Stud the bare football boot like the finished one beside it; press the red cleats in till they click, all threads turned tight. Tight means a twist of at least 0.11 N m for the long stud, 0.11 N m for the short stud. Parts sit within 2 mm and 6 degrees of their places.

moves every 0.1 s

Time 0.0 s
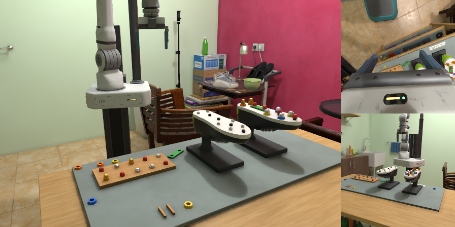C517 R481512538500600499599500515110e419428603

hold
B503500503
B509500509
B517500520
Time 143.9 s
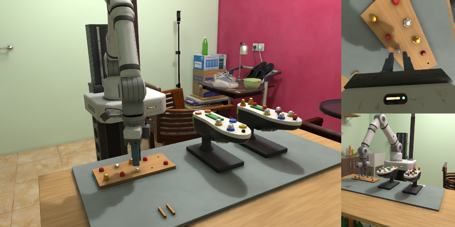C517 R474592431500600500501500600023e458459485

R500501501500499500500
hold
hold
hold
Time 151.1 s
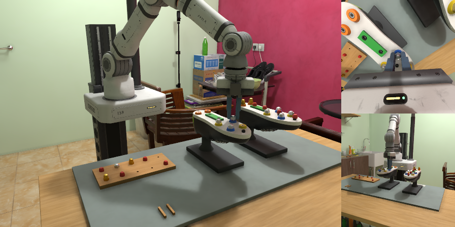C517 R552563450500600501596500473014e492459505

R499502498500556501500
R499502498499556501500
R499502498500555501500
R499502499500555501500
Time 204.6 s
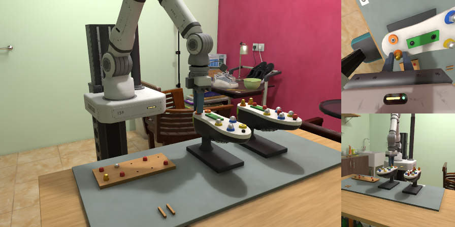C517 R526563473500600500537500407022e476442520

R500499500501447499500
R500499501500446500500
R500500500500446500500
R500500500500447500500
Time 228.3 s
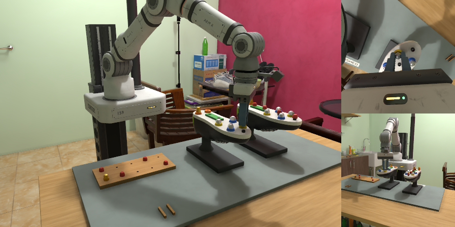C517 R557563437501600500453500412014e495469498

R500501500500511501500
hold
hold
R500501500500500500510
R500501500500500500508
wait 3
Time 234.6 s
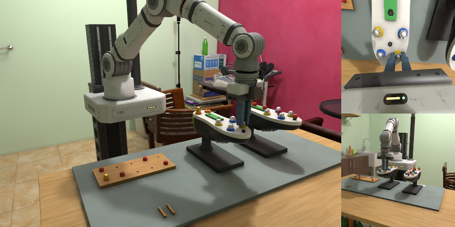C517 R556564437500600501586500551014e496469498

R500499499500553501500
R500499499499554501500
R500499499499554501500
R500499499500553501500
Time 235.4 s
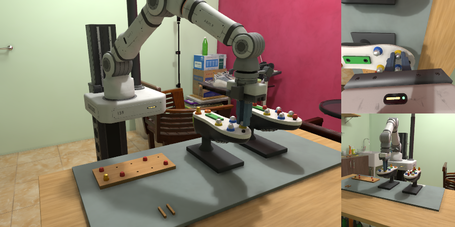C517 R557564437500600500548500412014e496469498

R499499499500553501500
R499499499500554501500
R499499500500554501500
R499499500500550501510
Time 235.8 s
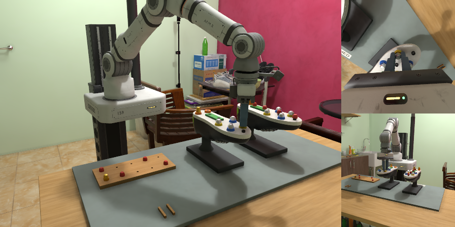C517 R557564437501600500470500405014e495469498

R499499500500531501507
R499499500500511501500
hold
R500500500500496500500
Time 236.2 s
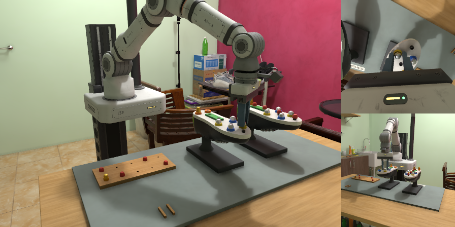C517 R556563437500600500444500417021e496469498

R500500500500477500500
R500500501500457500500
R500500501500448500500
R500499500500447499500
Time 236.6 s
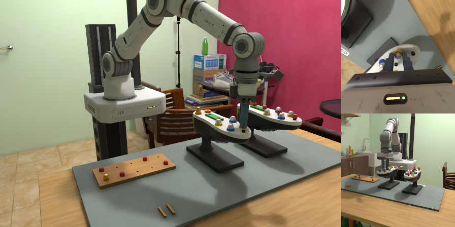C517 R556563437500600500495500400021e496469498

R500499500500447499500
R500500500500447500500
R500500500500446500500
R500500500500446499500
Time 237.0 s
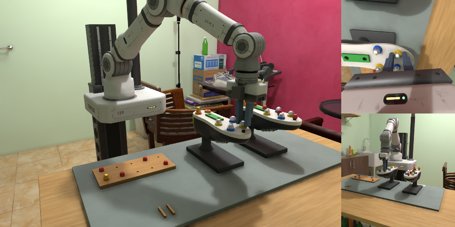C517 R557563437500600500568500427021e496469498

R499499500500447499500
R499499500500447500500
R500500500500447500500
R500500501501446500500
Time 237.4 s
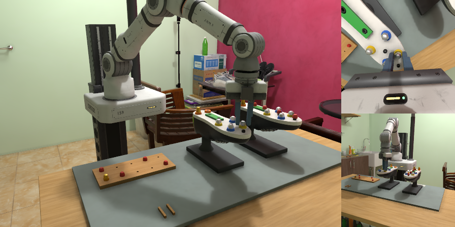C517 R556563437500600500600500498021e496469498

R500500501500446499500
R500500500500447499500
R500499500500447500500
R500500500500446500500
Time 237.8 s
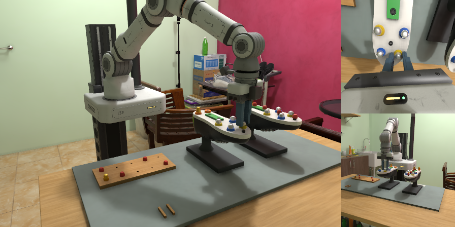C517 R556563437500600500571500571021e496469498

R500500500500446499500
R500499500500447499500
R500499500500447500500
R500500500500446500500
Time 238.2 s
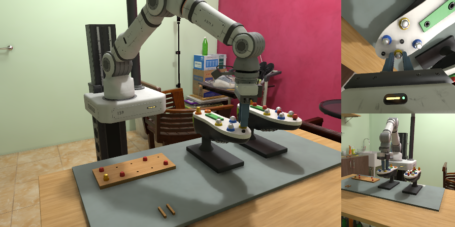C517 R557563437500600500498500600021e496469498

R500500500500446499500
R499499500500447499500
R499499500500447499500
R500500500500447499500
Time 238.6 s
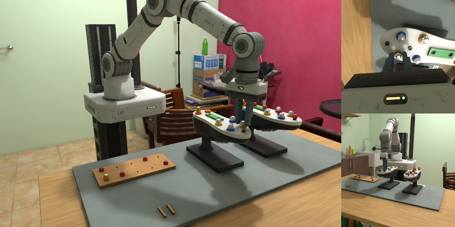C517 R556563437500600500426500568021e496469498

R500500500500447500500
R500500501500450500500
R500500501500468499500
hold
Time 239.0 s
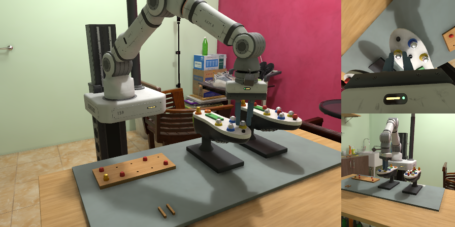C517 R557564437500600500400500507021e496469498

hold
R500499500500500500478
hold
hold
R500500500
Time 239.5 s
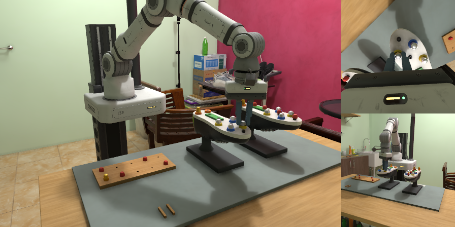C517 R556563437500600500400500506015e496469498

hold
hold
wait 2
R500500500500523501500
R500500500500545501500
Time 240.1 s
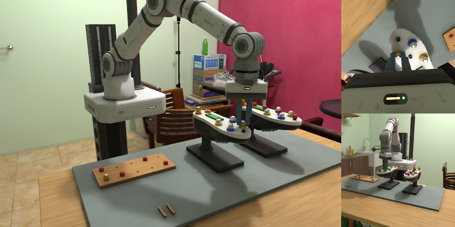C517 R556563437500600500402500519014e496469498

R500500500500553501500
R500500500500553501500
R500500500500553501500
R500500500500553501500
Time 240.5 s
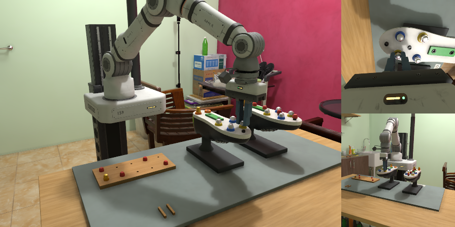C517 R556563437500600500445500584014e495469498

R500500500500554501500
R500500500500554501500
R500500500500553501500
R500500500500553501500
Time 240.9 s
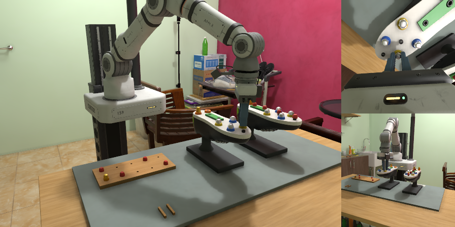C517 R556563437500600500522500598014e496469498

R500500500500554501500
R500500499500554501500
R500500499500553501500
R500500499500553500500
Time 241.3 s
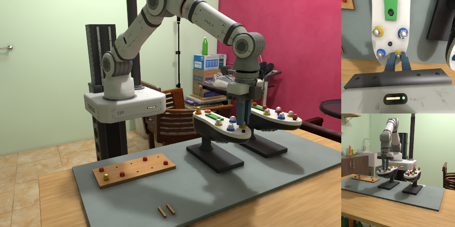C517 R556563437500600500586500552014e496469498

R500500499500554500500
R500500499500554501500
R500500499500554501500
R500500499500553501500
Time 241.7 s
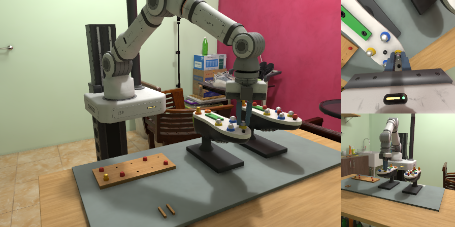C517 R557563437500600500596500474014e496469498

R500500499500553501500
R500500499500554501500
R500500499500554501500
R499500499500553501500
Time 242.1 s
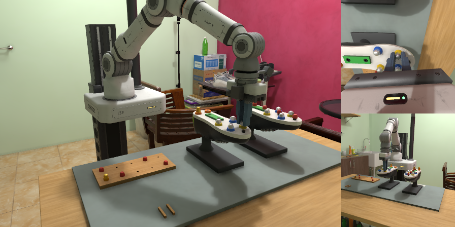C517 R557563437500600501548500412014e496469498

R499500499500553501500
R499499500500554501500
R499499500500554501500
R499499500500550501510
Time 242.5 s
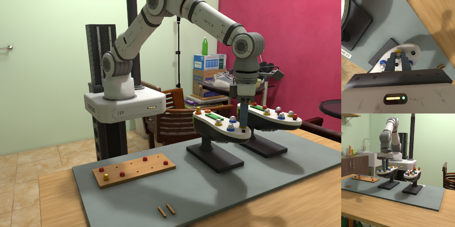C517 R557563437501600500470500405014e495469498

R499499500500531501507
R499499500500511501500
R500500500
R501500500500496500500
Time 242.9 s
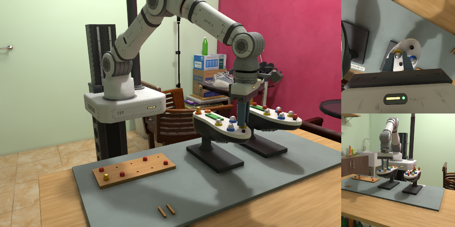C517 R556563437500600500445500417021e496469498

R500500500500477500500
R500500500500457500500
R500500501500449499500
R500500501500447499500
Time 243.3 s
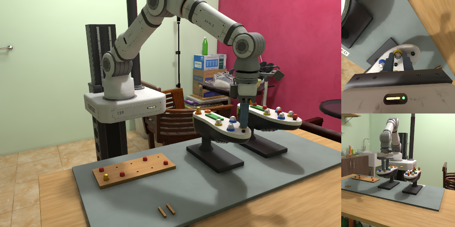C517 R557564437500600500494500400021e496469498

R499499500500446499500
R500499500500446500500
R500500500500447500500
R500500500500447499500
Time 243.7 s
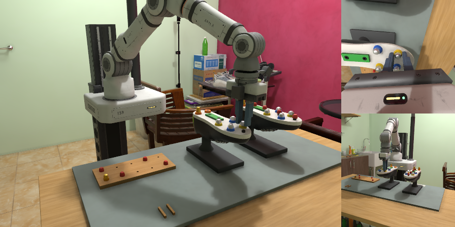C517 R557563437500600500568500427021e496469498

R500500500500447499500
R500499500500446500500
R500500500500446500500
R500500500500447499500
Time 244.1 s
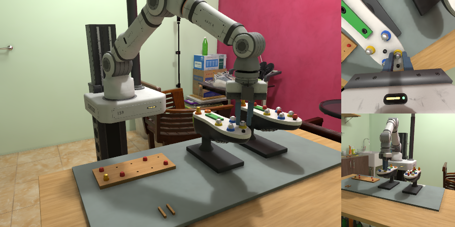C517 R557563437500600500600500499021e496469498

R499500500500447499500
R499499500500447500500
R500499500500446500500
R500500501500446499500
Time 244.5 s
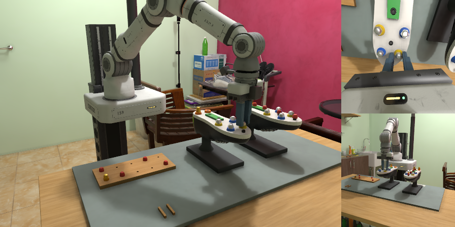C517 R556563437500600500570500571021e496469498

R500500501500447499500
R500499500500447500500
R500500500500446500500
R500500500500446499500
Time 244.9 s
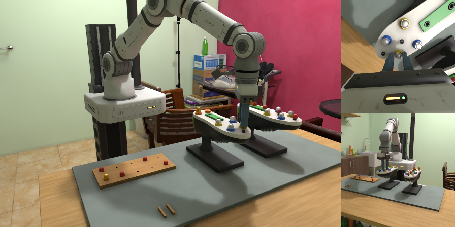C517 R557563437500600500497500600021e496469498

R500500500500447499500
R500499500500447500500
R500500500500447500500
R500500500500446499500
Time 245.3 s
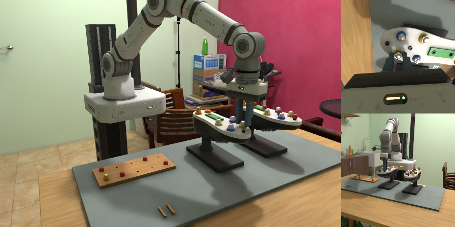C517 R557563437500600500426499568021e496469498

R499500500500446499500
R499499500500450499500
R500499500500469499500
hold
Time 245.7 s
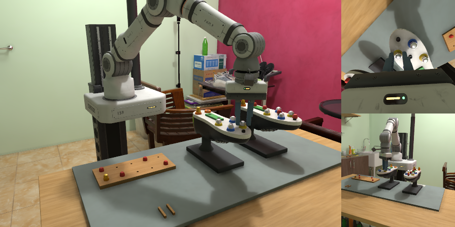C517 R556563437500600500400500507021e496469498

hold
R500500501500500500478
hold
hold
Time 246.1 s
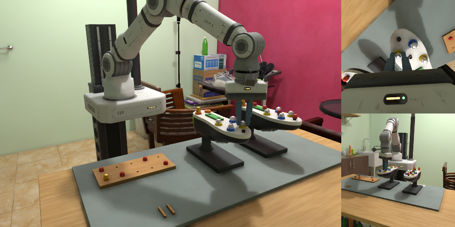C517 R556563437500600500400500506015e496469498

hold
hold
hold
R500500500500522501500
R500500500500545501500
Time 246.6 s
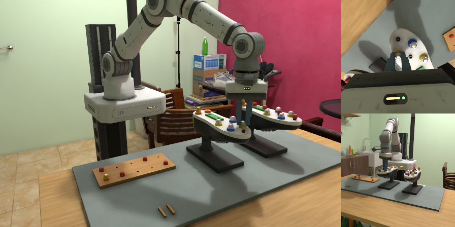C517 R556563437500600500402500519014e496469498

R500499500500553501500
R500499500500553501500
R500499500500553501500
R500499500500554501500
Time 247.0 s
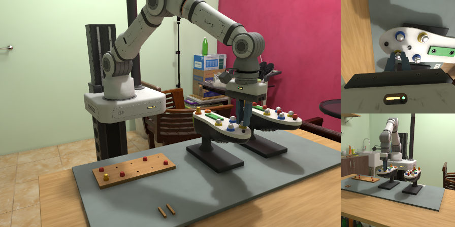C517 R556563437500600500445500583014e496469498

R500499500500554501500
R500499500500553501500
R500499500500553501500
R500499500500554501500
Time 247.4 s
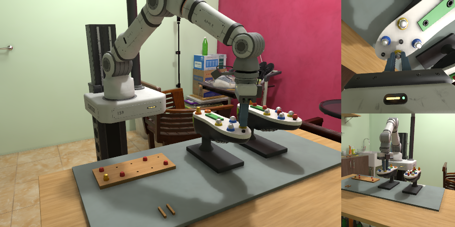C517 R556563437500600500522500598014e496469498

R500499500500554501500
R500499500500553501500
R500499500500553501500
R500499499500554500500
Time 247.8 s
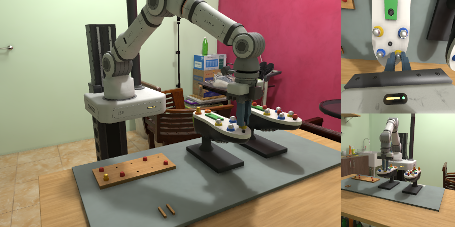C517 R556563437500600500586500552014e496469498

R500499499500554500500
R500499499500553501500
R500499499500553501500
R500499499499554501500
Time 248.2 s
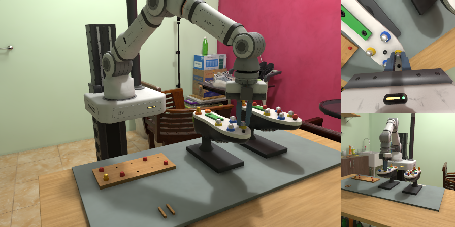C517 R556564437500600501597500474014e496469498

R500499499499554501500
R500499499500553501500
R500499500500553501500
R500499500500554501500
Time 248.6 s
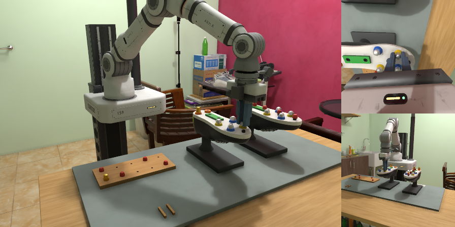C517 R557564437500600500548500412014e496469498

R500499500500554501500
R500499500500554501500
R500499500500553501500
R500499500500549501510
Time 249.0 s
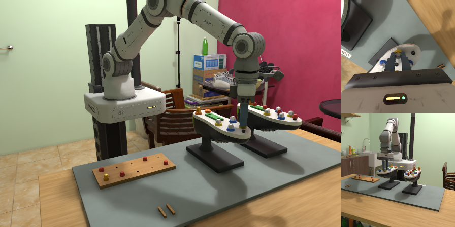C517 R557564437500600501470501405014e496469498

R500499500499531501507
R500499500500512500500
R499500500500502500500
R499500500500496500500
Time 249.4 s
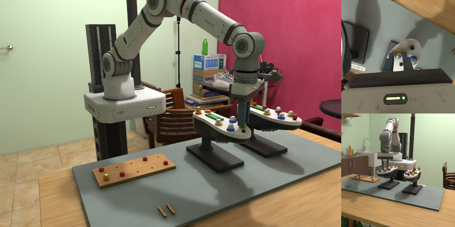C517 R556563437500600500444500417021e496469498

R500500501500477500500
R500500501500457500500
R500500500500448499500
R500500500500447499500
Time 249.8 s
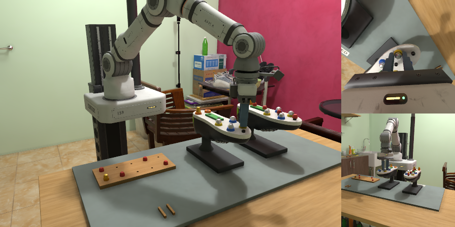C517 R557563437500600500495500400021e496469498

R499499500500447499500
R500499500500447500500
R500500500500446500500
R500500500500446499500
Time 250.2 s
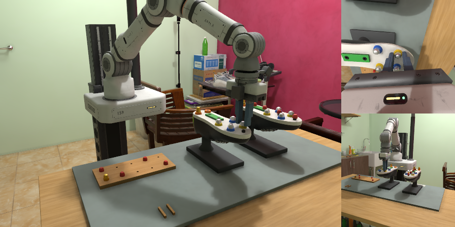C517 R557563437500600500568500427021e496469498

R500500500500447499500
R499499500500447500500
R500500500500446500500
R500500500500446499500
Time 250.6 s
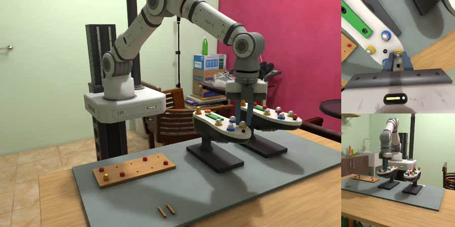C517 R556563437500600500600500499021e496469498

R500500500500447499500
R500499500500447500500
R500500501500447500500
R500500501500447500500
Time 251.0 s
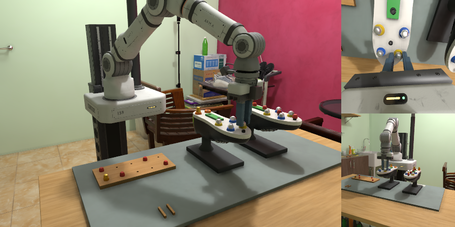C517 R557563437500600500571500571021e496469498

R500499500500446499500
R500499500500446499500
R499500500500447500500
R499500500500447500500
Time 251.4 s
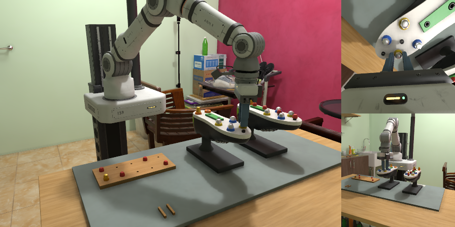C517 R556563437500600500498500600021e496469498

R500500500500446499500
R500500500500446499500
R500499500500447500500
R500499500500447500500
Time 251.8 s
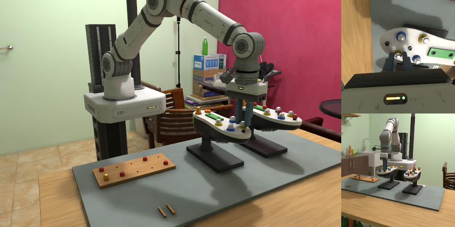C517 R556563437500600500426500568021e496469498

R500500500500446499500
R500500500500450499500
R500499500500469499500
R500500501500489500500
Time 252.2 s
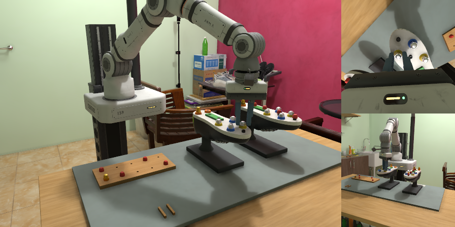C517 R557563437500600500400500507021e496469498

hold
R500500500500500500478
hold
hold
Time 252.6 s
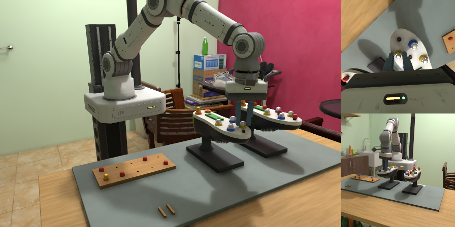C517 R557563437500600500400500505018e496469498

hold
hold
hold
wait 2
R500499500500522500500
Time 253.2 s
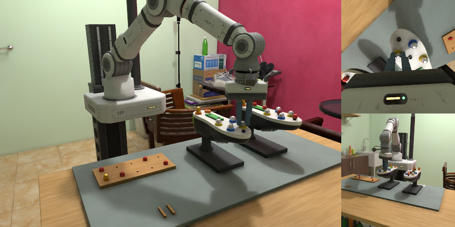C517 R556563437500600500400500506014e496469498

R500499500500544501500
R500499500500552501500
R500499500500552501500
R500499500500552501500
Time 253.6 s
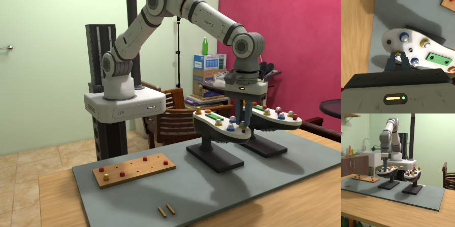C517 R556563437500600500428500570014e496469498

R500499500500552501500
R500499500500552501500
R500499500500552501500
R500499500500552501500
